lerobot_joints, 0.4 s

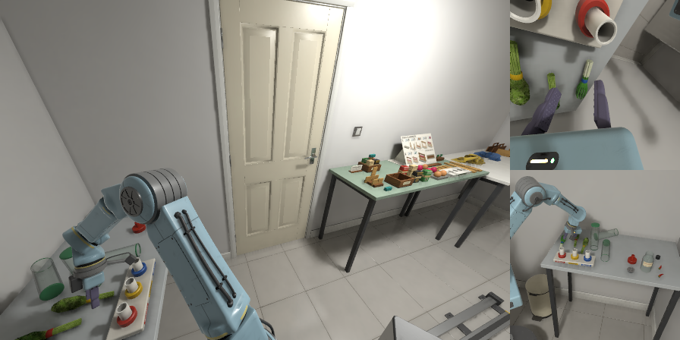R joints 10 36 26 98 -13 73 -100, 524 123 989, -28 30 -91, -96 -1 30, 54. Torso joints 521. Base. Camera -11 107 1541, 49 -76 -43, -84 -54 0
{"j1.pos": 10.3, "j2.pos": 35.7, "j3.pos": 25.5, "j4.pos": 98.3, "j5.pos": -13.1, "j6.pos": 72.9, "j7.pos": -99.6, "grip.pos": 75, "t1.pos": 521.1, "forward.pos": 0.0, "left.pos": 0.0, "turn_left.pos": 0.0}

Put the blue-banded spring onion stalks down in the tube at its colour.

{"j1.pos": -14.2, "j2.pos": 41.4, "j3.pos": 13.0, "j4.pos": 87.8, "j5.pos": -30.0, "j6.pos": 82.5, "j7.pos": -70.8, "grip.pos": 75, "t1.pos": 521.1, "forward.pos": 0.0, "left.pos": 0.0, "turn_left.pos": 0.0}
